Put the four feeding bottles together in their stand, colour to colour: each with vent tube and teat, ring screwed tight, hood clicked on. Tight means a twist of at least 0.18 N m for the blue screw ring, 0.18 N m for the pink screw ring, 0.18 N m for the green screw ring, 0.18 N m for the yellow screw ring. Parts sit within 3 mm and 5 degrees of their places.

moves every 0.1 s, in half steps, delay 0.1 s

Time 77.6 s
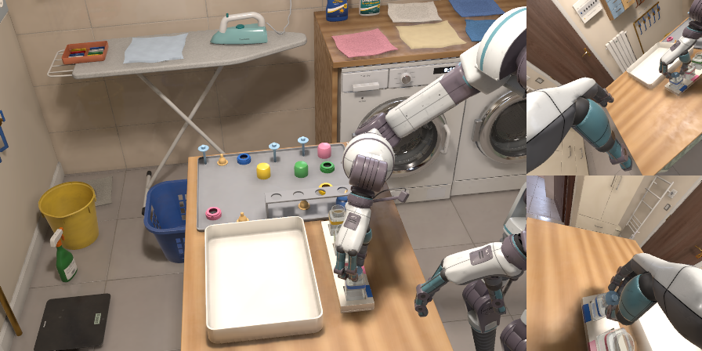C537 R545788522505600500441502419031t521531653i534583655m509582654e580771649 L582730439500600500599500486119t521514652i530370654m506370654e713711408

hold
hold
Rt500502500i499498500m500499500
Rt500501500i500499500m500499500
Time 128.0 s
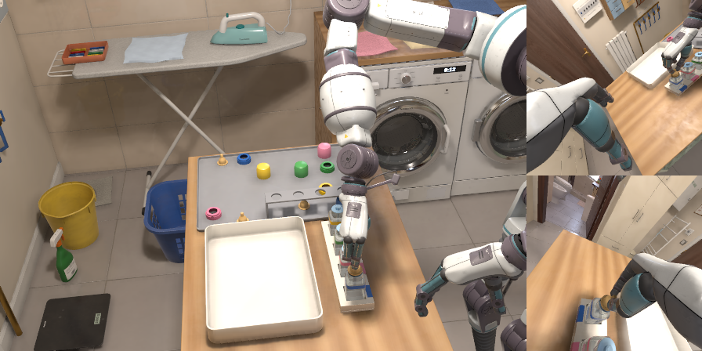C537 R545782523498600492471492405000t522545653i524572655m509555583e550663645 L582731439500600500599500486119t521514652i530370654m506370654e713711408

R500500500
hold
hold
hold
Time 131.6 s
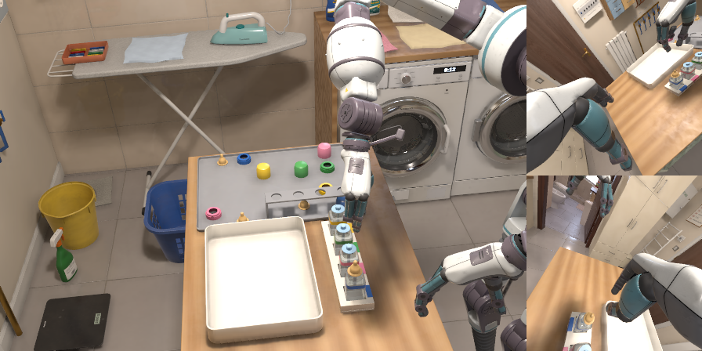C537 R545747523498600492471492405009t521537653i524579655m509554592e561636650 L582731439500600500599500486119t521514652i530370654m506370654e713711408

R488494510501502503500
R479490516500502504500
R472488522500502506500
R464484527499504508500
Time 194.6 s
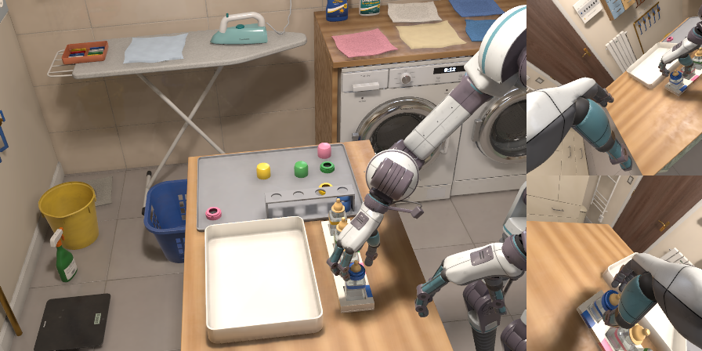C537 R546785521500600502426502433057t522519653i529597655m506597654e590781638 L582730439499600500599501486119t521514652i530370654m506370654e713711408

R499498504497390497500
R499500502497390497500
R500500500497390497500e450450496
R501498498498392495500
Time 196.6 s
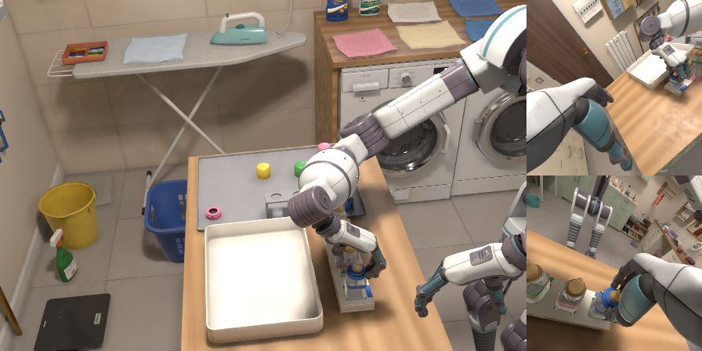C537 R545788521499600502597501474042t521527653i530591655m506589653e563750625 L582731439500600500599500486119t521514652i530370654m506370654e713711408

R502504505497614501500
R503504503496614500500
R502504501496608500500
R499504502496604500500e548546570
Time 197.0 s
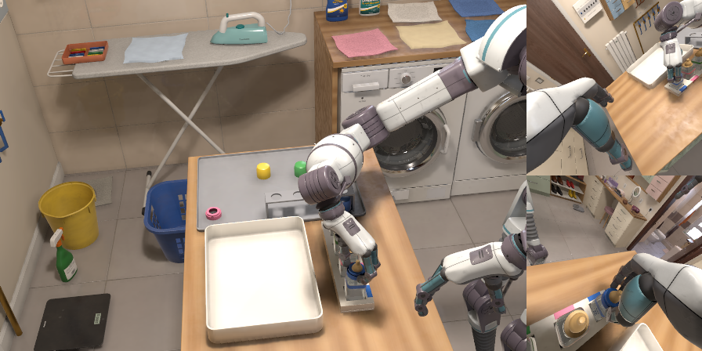C537 R546788522499600503556502417042t520527653i530591655m506588653e568757640 L582730439500600500599500486119t521514652i530370654m506370654e713711408

R499504502497602501500e552552550
R499504502497600501500t504517497
R500504500499600502500
R501502498499600502500
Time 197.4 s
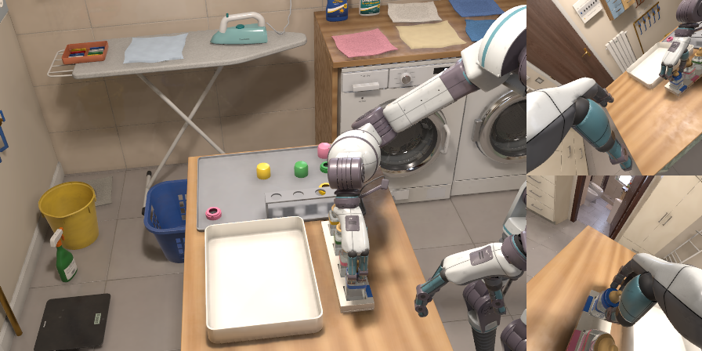C537 R546788522502600501477502403042t520527653i531591655m506588653e580768650 L582731439500600500599500486119t521514652i530370654m506370654e713711408

R502502494499604502500e548560454
R501504496501610503500
R501504496502614501500
R500504496504612501500
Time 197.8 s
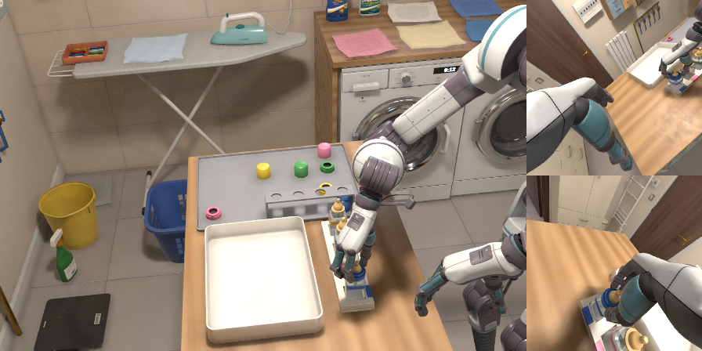C537 R545788522502600499422501438042t521527653i531591655m506588653e587777642 L582730439500600500599500486119t521514652i530370654m506370654e713711408

R500504496506578502500
R501504496505534504500t505517496i499487497m500498500
R500504500
R499504502502502501500
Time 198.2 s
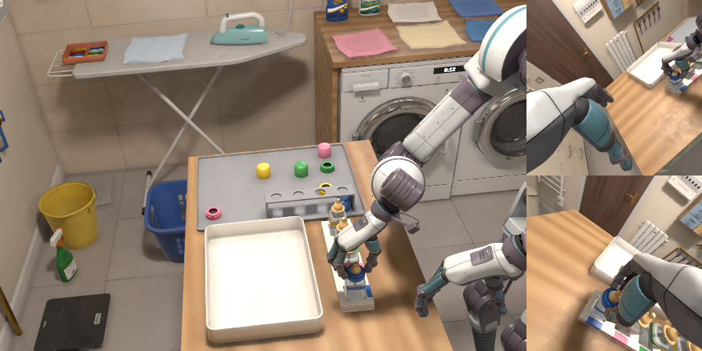C537 R545788521501600499401501489042t522527653i530590655m505588653e593784626 L582731439500600500599500486119t521514652i530370654m506370654e713711408

hold
hold
Rt501510499i499492499m500499500
Rt500502500i500499500m500499500
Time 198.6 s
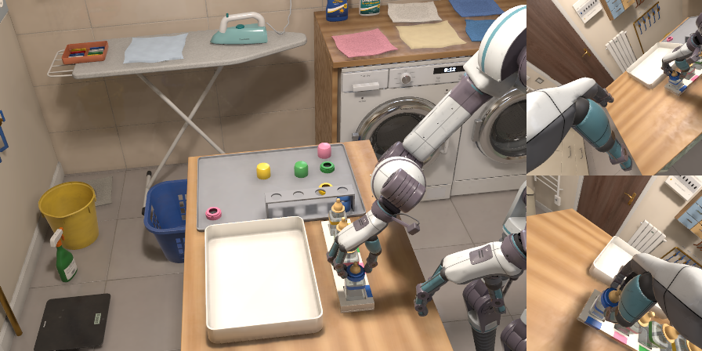C537 R545788521501600499401501490042t523527653i530591654m505588653e593784626 L582730439500600500599500486119t521514652i530370654m506370654e713711408

Rt500499500i500501500m500501500
hold
Rt501500500i500501500m500502500
Rt501500500i500501500m500502500
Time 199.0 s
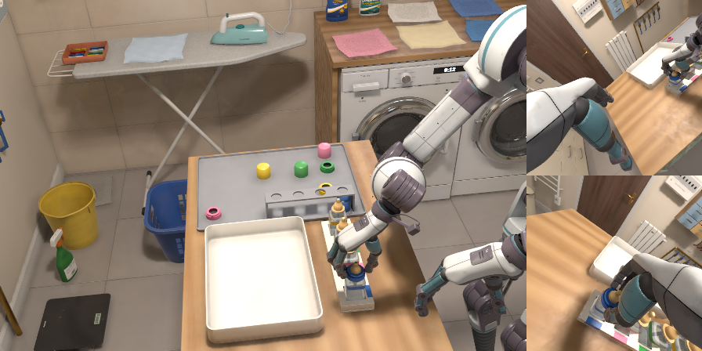C537 R545788521501600499401501490046t522524653i530592655m505589654e593784625 L582731439500600500599500486119t521514652i530370654m506370654e713711408

Rt501497500i500504500m500504500
Rt500496500
Rt500497500i500502500
Rm500502500
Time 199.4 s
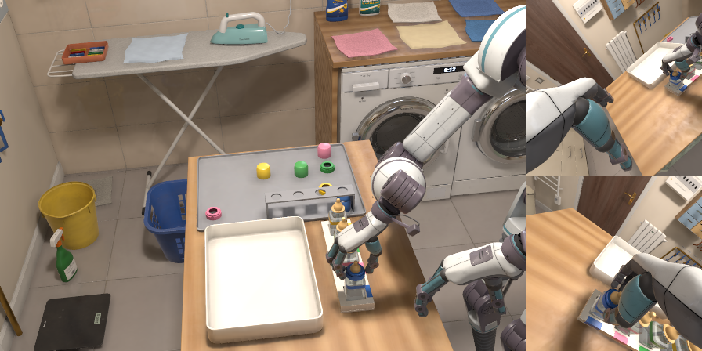C537 R545788521501600500401501490052t523522653i530596655m505592654e593784625 L582730439500600500599500486119t521514652i530370654m506370654e713711408

R500498500500482500500t499498500i500501500m500504501
R502488501500440500500e473474565
R501482503500404500500t499498500
R500482506498388499500m501502500
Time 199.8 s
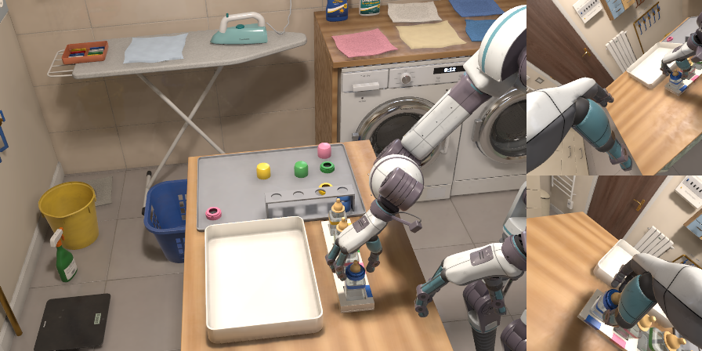C537 R546787521501600501407501463056t522520653i530597655m505596654e588779636 L582731439499600500599501486119t521514652i530370654m506370654e713711408

R502492507499386497500
R500494504499390497500
R499496502497394497500
R500500500497398497500
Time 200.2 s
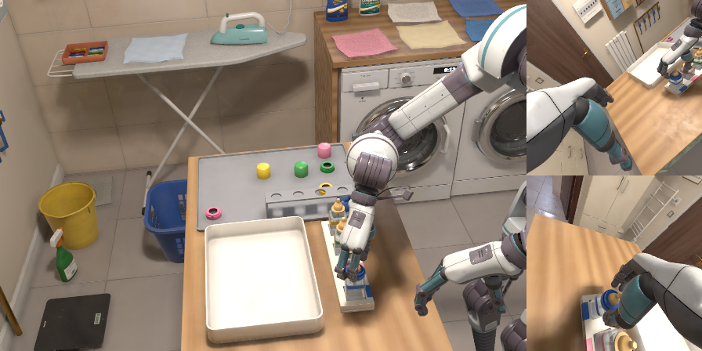C537 R546785522499600503463502407058t522519653i530597655m506598654e578767649 L582730439500600500599500486119t521514652i530370654m506370654e713711408

R500500500497400497500
R498498499498400495500
R498496499500398496500
R499500497501392496500
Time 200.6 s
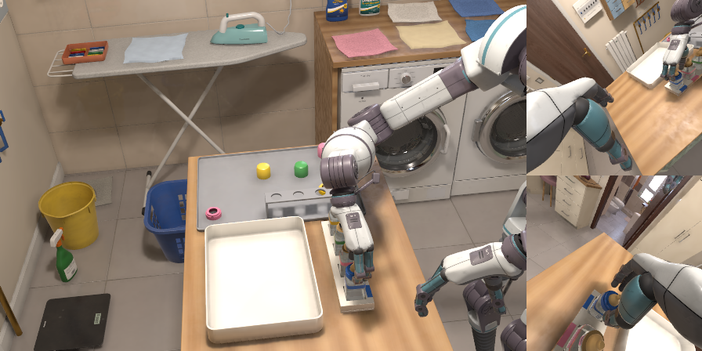C537 R546785522499600501535502406058t522519653i530597655m506598654e570758644 L582730439500600500599500486119t521514652i530370654m506370654e713711408

R500506496501388496500
R498510495501386496500
R497514497501386498500t500501500
R499510497503414499500t500504500i500496500m500496500
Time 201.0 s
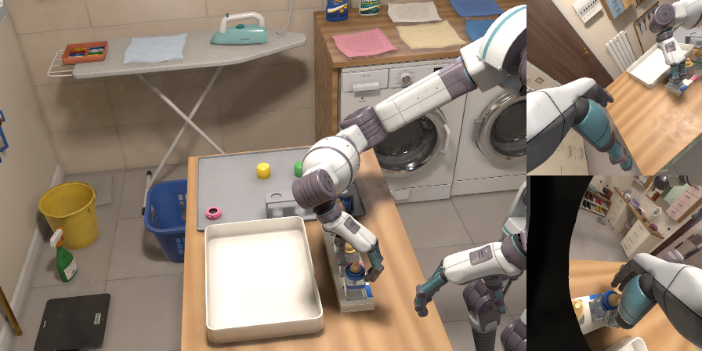C537 R546787521499600500592501461058t522519653i530597655m506598654e563750625 L582731439500600500599500486119t521514652i530370654m506370654e713711408

R500502500504458500500t500508500i500493500m500493500
Rt500510500i500490500m500490500
Rt500510500i500490500m500489500
Rt500502500i499498500m500501500
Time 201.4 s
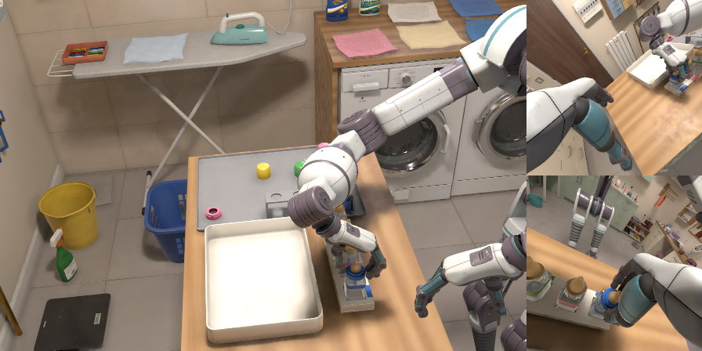C537 R545788522499600501599501488044t521525653i530591655m506589654e561747619 L582731439500600500599500486119t521514652i530370654m506370654e713711408

Rt501509498i499494498m500502499
R501502498t502516496i499491497m500501498
Rm500497499
R502500501500530500500t502517497i500486498m500495500e502504529
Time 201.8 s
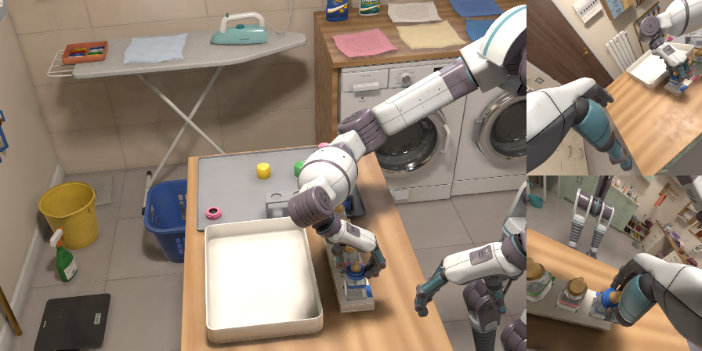C537 R545788521499600501599501488042t521527653i530591654m506589653e561747619 L582731439500600500599500486119t521514652i530370654m506370654e713711408

R502502501500574500500m500495499
R500504504497604501500
R502504505497614501500e532542611
R500504504496612500500
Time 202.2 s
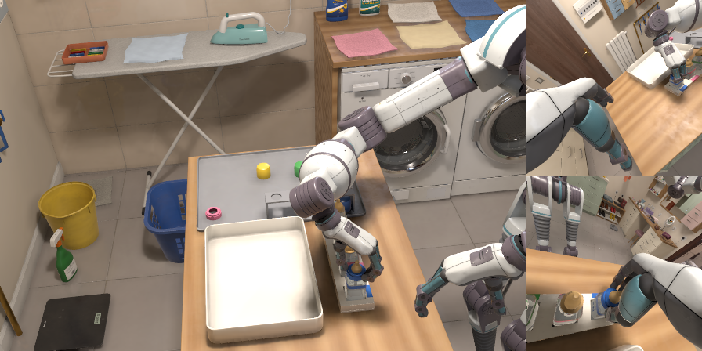C537 R546788521499600502579502438042t521526653i530590655m506587653e565753636 L582731439500600500599500486119t521514652i530370654m506370654e713711408

R499504502496606500500
R499504502496600500500
R501504503497598501500
R501504503497596501500
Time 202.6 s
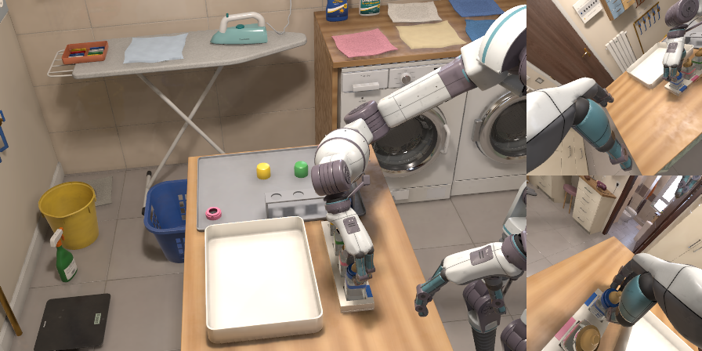C537 R546788522501600502514502401041t520526653i530590655m506587653e572759651 L582731439500600500599500486119t521514652i530370654m506370654e713711408

R500504500497596501500e543548512
R499504497499598502500
R501504496499604502500t504518497i499487497m500497500
R501504496499610502500
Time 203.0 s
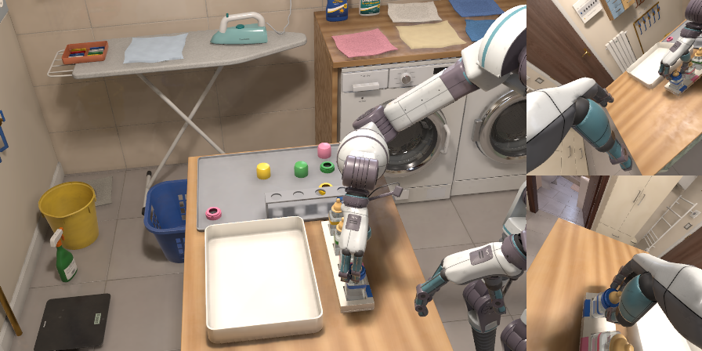C537 R546788522502600501455502411041t520527653i530590655m506587653e579767651 L582731439500600500599500486119t521514652i530370654m506370654e713711408

R501504496501612503500
R500504496504612501500e530546394
R500504496504586501500e511520414
R501504496505544504500
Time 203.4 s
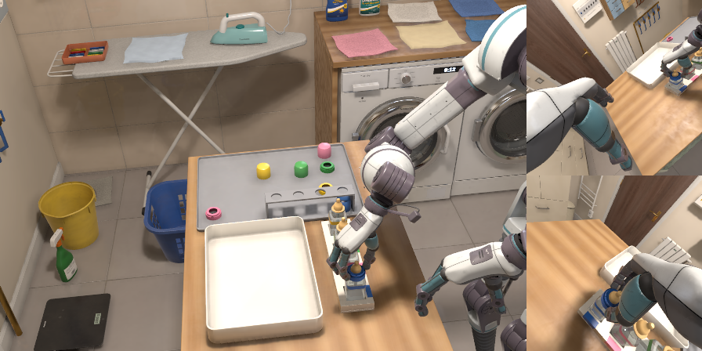C537 R545788521503600498402502479041t520527653i530590655m506587654e587779631 L582730439500600500599500486119t521514652i530370654m506370654e713711408

hold
hold
hold
Rt505518496
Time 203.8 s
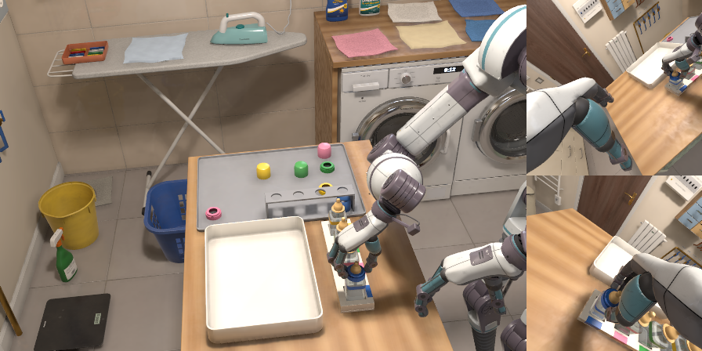C537 R545788521501600500401501489041t521527653i530590655m506587654e587778629 L582730439500600500599500486119t521514652i530370654m506370654e713711408

Rt504517496i500488497
Rt502508499i500494499m500499500
Rt499500500i500499500m500501500
Rt499499500i499500500
